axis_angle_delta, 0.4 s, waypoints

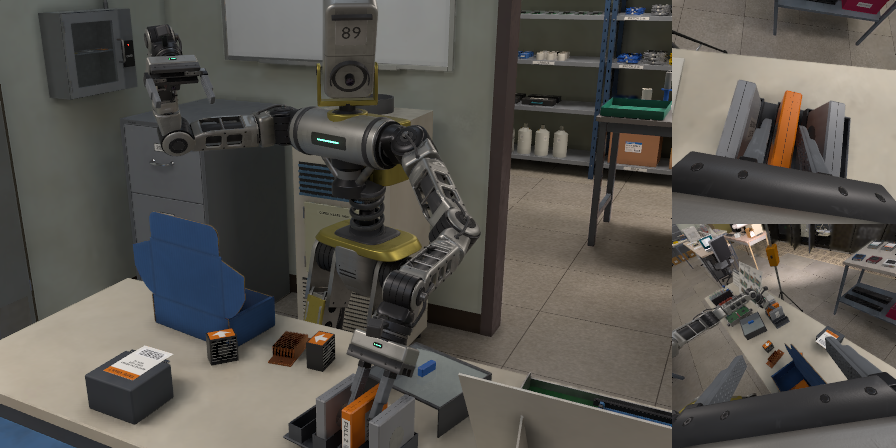R 460 -97 530, 28 78 -56, 94 -33 1, 110. L 593 540 90, 53 4 -85, 7 -100 0, 35. Base. Camera 1406 1251 791, -69 -65 -32, -68 73 -1

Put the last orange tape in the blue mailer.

left position: 0.0 0.0 0.7; rotation: -0.34 0.11 0.94 0.1; gripper: 1.3
base: 0.0 0.0 0.0
